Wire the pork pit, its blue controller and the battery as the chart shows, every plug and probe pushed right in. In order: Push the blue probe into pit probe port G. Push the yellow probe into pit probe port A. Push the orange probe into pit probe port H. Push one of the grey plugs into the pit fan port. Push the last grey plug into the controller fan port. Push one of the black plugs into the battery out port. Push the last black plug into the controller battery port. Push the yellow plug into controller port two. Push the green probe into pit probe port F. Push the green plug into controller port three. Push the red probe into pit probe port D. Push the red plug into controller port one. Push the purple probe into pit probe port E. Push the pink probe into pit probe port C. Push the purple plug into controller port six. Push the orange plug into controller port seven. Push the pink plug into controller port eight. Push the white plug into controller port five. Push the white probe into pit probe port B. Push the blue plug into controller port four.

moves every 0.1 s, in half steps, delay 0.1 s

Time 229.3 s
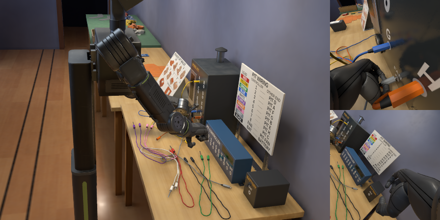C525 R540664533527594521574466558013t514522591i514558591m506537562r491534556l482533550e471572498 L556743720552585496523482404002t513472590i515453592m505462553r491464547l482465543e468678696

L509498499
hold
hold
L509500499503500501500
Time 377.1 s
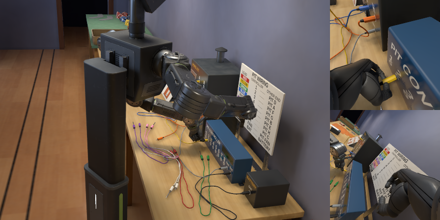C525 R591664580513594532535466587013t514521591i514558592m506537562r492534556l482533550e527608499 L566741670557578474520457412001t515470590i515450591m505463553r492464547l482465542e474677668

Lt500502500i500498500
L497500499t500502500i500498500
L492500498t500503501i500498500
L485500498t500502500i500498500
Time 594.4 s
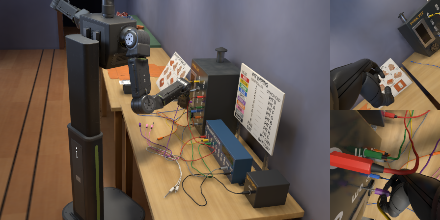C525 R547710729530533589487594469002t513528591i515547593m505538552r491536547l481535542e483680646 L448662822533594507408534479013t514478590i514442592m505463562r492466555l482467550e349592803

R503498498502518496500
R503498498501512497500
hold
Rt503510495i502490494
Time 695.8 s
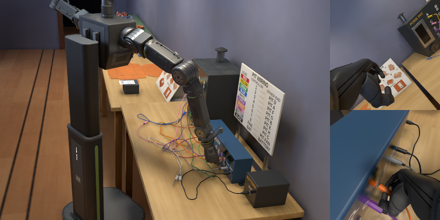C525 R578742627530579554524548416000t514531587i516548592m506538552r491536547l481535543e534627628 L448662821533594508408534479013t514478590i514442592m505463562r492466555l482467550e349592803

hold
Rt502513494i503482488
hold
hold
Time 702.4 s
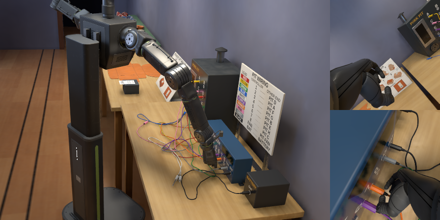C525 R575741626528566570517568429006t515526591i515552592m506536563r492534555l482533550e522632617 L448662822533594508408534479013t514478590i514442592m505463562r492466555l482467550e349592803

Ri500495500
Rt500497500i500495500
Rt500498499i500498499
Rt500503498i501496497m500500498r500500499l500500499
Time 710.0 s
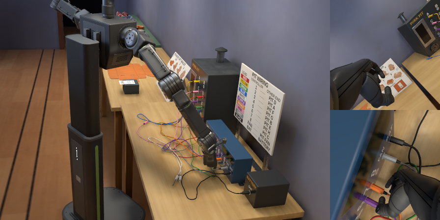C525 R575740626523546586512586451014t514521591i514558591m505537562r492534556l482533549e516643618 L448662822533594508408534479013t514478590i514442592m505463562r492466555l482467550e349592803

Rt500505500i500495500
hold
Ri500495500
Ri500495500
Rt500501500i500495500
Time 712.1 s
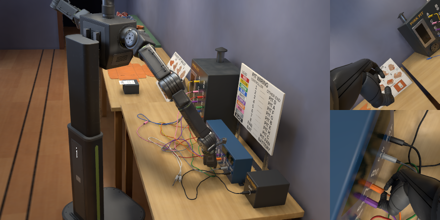C525 R575740626523546586512586451001t515530590i515550592m505537555r492533550l482534545e516643618 L448662822533594508408534479013t514478590i514442592m505463562r492466555l482467550e349592803

Rm500501498r500501498
Rt500504498l500500499
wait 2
Rt500502499i500498499
Rt501500500i500499500
Rt500499500i500501500
Rt500498500i500502500
Rt500497500i500503500
Rt500495500i500504500m500500501r500500501l500500501
Ri500502500m500499504r500500502l500499503
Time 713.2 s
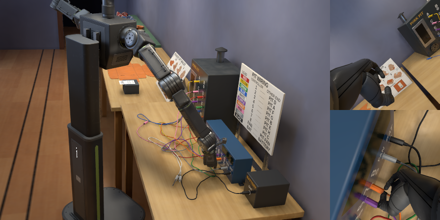C525 R575740626523546586512586451005t515528590i515553592m505538554r492534549l482534544e516643617 L448662822533594508408534479013t514478590i514442592m505463562r492466555l482467550e349592803

Rm500500505r500501504
Rm500500505r500500503
Rm500500504r500500503l500500501
R499500503m500499503l500500501
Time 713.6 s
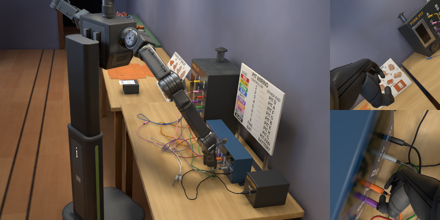C525 R575740626523546586512586451009t515525590i515554592m505537559r492534552l482533547e516643617 L448662822533594508408534479013t514478590i514442592m505463562r492466555l482467550e349592803

R499502505r500500502
Rt500505500i500495500m500500501r500499502l501499503
Rm500500501
Ri500495500r500500501
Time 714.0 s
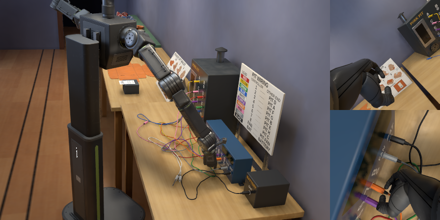C525 R575740627523546586512586451005t515527590i515552592m505537562r492534555l482533549e516643618 L448662822533594508408534479013t514478590i514442592m505463562r492466555l482467550e349592803

Ri500500499
Ri500501500
Rt500498499i500497499
Rt500501498i501494498m500500498r500500498l500501499
Rm500500497l501500498
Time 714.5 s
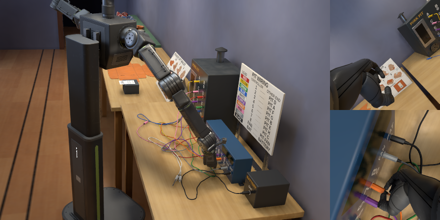C525 R575740627523546586512586451002t515528590i515550592m505536562r492534556l482532550e516643618 L448662822533594508408534479013t514478590i514442592m505463562r492466555l482467550e349592803

Rt500503499i501495498r500500497l501500498
R498498501t500501499i500497498m500500497l500500498
Rt501503499i501496498r500500498l500500498
Rm500500497r500500498l500500498
Rr500500498l500500498
Rm500500498r500500498
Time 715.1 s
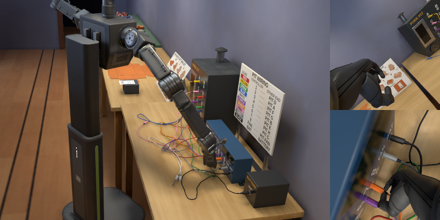C525 R575740627523546586512586451001t515529589i516549591m505536556r492534551l482533546e516643618 L448662822533594508408534479013t514478590i514442592m505463562r492466555l482467550e349592803

Rm500501498l500501499
Rr499501499l500501499
hold
Rt500503499i500495498r500501499l500501499
Rr500501499
R505498504486500497500t500506498i501493497m500500499
R510498505471500494500t501507497i502492496r500501499l500501499
R517496508457500491500m500500499r500501499
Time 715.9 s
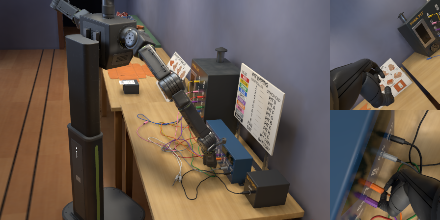C525 R575740627524549584512584448001t514529590i515549591m505537554r492535549l482535544e516640617 L448662822533594508408534479013t514478590i514442592m505463562r492466555l482467550e349592803

R517496508452500490500t502509496i502490495r500501499
R524492516452502487500t503510495i502488494
R514494508462502491500t504512494i502487492
R510494501t504513494i503486491r500500499
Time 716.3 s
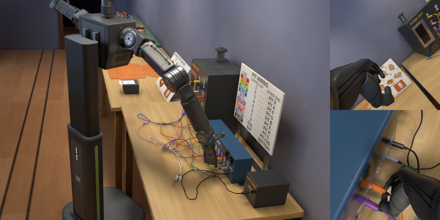C525 R576741627527567569516567428001t512530588i515549591m505537553r492536548l482535543e525631619 L447662821533594508408534479013t514478590i514442592m505463562r492466555l482467550e349592803

Rt504513494i503483490
hold
hold
Ri503483490
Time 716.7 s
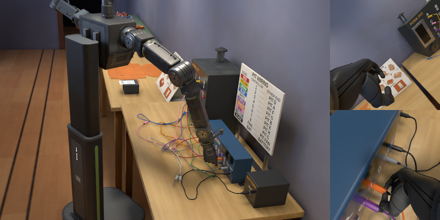C525 R576741627528571564516562423000t512531589i516549592m505537553r492536547l482535543e527629620 L447662822533594508408534479013t514478590i514442592m505463562r492466555l482467550e349592803

hold
R504500502t502507497i501491496
R507498503t501500500i501500500
R508498502t500499500i500501500
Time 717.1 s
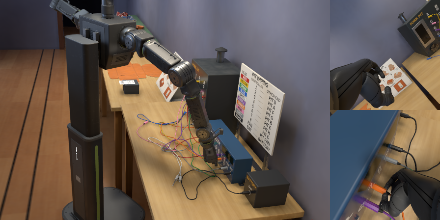C525 R576741627528571564517562423001t512530589i515550592m505537553r492536547l482535543e527629620 L447662822533594508408534479013t514478590i514442592m505463562r492466555l482467550e349592803

R508498502t501498500i501501500
R503498501t501498500i501501499
R497498499t500497500i500501499
R493496497t500495501i499504499m500499503r500499503l500498502
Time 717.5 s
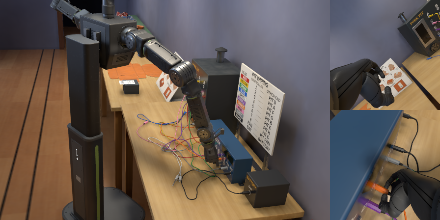C525 R577741627528571564517562423005t512528589i516553592m505537553r492536547l482535543e527629620 L448662822533594508408534479013t514478590i514442592m505463562r492466555l482467550e349592803

Rt501496501m500500505l500499502
Rt502498501m500500505r500498504l500498505
Rm500500505r500499504l500500503
Rt501499501i500499501m500500504l500500502
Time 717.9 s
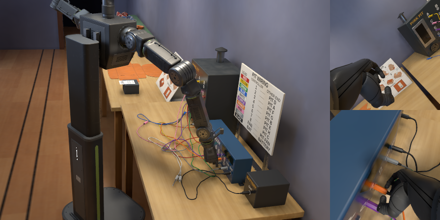C525 R577740627529571564517562423010t514524590i515556591m505537559r492534552l481533547e527628620 L448662822533594508408534479013t514478590i514442592m505463562r492466555l482467550e349592803

Ri500499500r500501503l501500501
Rr500500502l501500501
R495492499503506501500m500500501l500500501
R488484500505516501500r500500501l500500501
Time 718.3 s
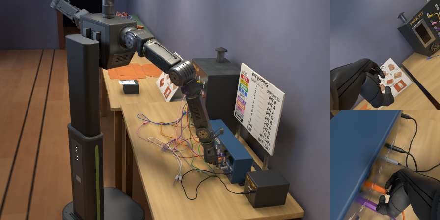C525 R577740627529571564516562423010t514523591i515555591m505537562r492534554l482533548e527628620 L448662822533594508408534479013t514478590i514442592m505463562r492466555l482467550e349592803

R477472500512532504500r500500501l500500501
R463462501518546506500
R452452506520558506500
R442450512523564507500
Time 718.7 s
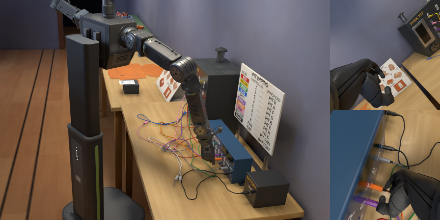C525 R572735627541567562498569427011t514523591i515556591m505537562r492534555l482533549e527621618 L448662822533594508408534479013t514478590i514442592m505463562r492466555l482467550e349592803

R435452521523566507500
R432456530525568506500t500499500i499501500
R431462540526568508500
R433466548527568507500t500498500i500502500
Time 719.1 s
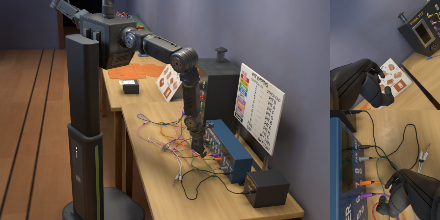C525 R562727630561561550470577443011t514523591i514556591m505537562r492534555l482533549e527611617 L448662822533594508408534479013t514478590i514442592m505463562r492466555l482467550e349592803

R435472556527566507500
R437474562527566507500i500501500
R441480569527566507500
R443482572527566507500
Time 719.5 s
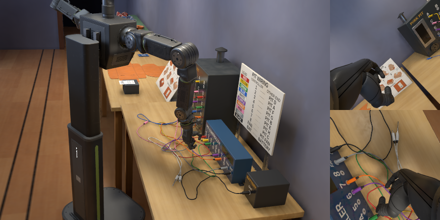C525 R553723639575557533450582471014t514521591i514558591m505537562r492534555l482533549e527607617 L448662822533594508408534479013t514478590i514442592m505463562r492466555l482467550e349592803

R443488576529566508500
R445490578529566508500
R446496580529564508500
R446500580527564509500
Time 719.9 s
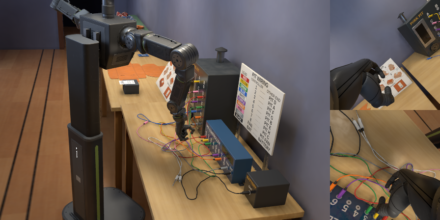C525 R544721651581557512442581505014t514521591i514558591m505537562r492534555l482533549e527610617 L448662822533594508408534479013t514478590i514442592m505463562r492466555l482467550e349592803

R445502583529564508500
R445504583529566508500
R445508583529566508500
R444508581530566510500
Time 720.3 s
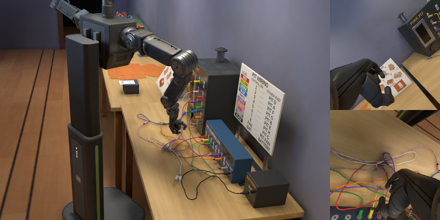C525 R535722664579561491446575539014t514521591i514558591m505537562r492534555l482533549e528619618 L448662822533594508408534479013t514478590i514442592m505463562r492466555l482467550e349592803

R444510581530564510500
R443510579530564510500
R443512576529564508500e496578528
R442512575529566508500
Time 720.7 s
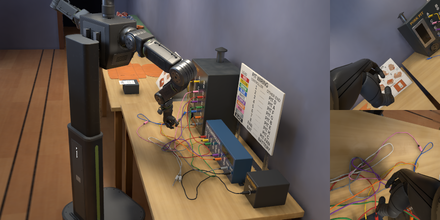C525 R525724677568568474463563568014t514521591i514558591m505537562r492534555l482533549e527631622 L448662822533594508408534479013t514478590i514442592m505463562r492466555l482467550e349592803

R443514572531566509500
R443514572531564509500
R443516568531564509500
R443516565531564509500
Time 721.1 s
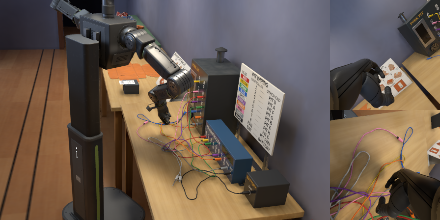C525 R516727689552577463489549587014t514521591i514558591m505537562r492534555l482533549e525644627 L448662822533594508408534479013t514478590i514442592m505463562r492466555l482467550e349592803

R444516562531564509500
R445518559533564508500
R447518556533564508500
R448518553533564508500
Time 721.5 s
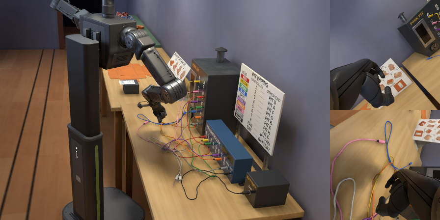C525 R506730699534586462521533592014t514521591i514558591m505537562r492534555l482533549e517657631 L448662822533594508408534479013t514478590i514442592m505463562r492466555l482467550e349592803

R450516549534562510500
R452514548536562509500
R453514545537562508500e424552509
R455514541537562508500e401550502
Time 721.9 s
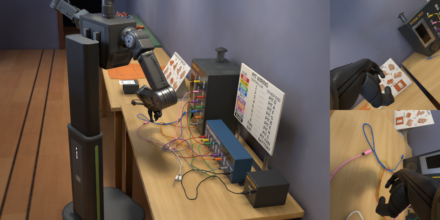C525 R497733708517594470552517584014t514521591i514558591m505537562r492534555l482533549e507666633 L448662822533594507408534479013t514478590i514442592m505463562r492466555l482467550e349592803

R457512538537562508500e382546494
R460512534537560508500e367538492
R462512530539560507500e359530495
R466512528539560507500e352520499
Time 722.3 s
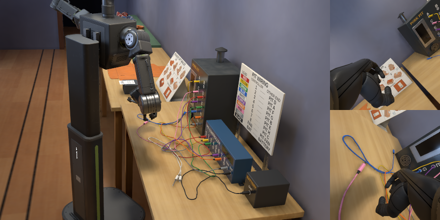C525 R490735715504599487577505563014t514521591i514558591m505537562r492534555l482533549e487673633 L448662822533594507408534479013t514478590i514442592m505463562r492466555l482467550e349592803

R468510524541560506500e359510504
R470510520541558506500e379502508
R474510518543558505500e401498511
R477510516543556505500e419496514
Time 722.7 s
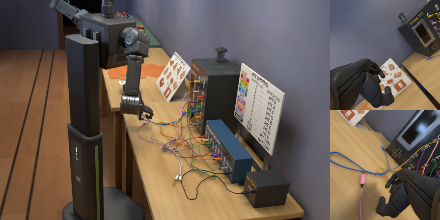C525 R485737719500600510594497533014t514521591i514558591m505537562r492534555l482533549e466674633 L447662822533594507408534479013t514478590i514442592m505463562r492466555l482467550e349592803

R481510514545556505500e430496517
R484512512545556505500e438496517
R486514508545554505500e454498516
R490514506543550505500e467500515
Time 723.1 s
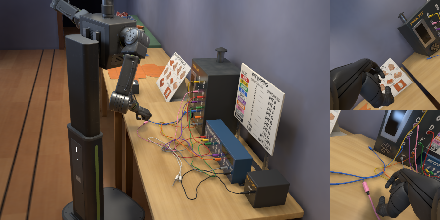C525 R482739723504594534600496501014t514521591i514558591m505537562r492534555l482533549e455674636 L447662822533594508408534479013t514478590i514442592m505463562r492466555l482467550e349592803

R493512504535540504500e482502513
R497508502525530503500e496504509
R498504501515518502500e503504505
R500502500
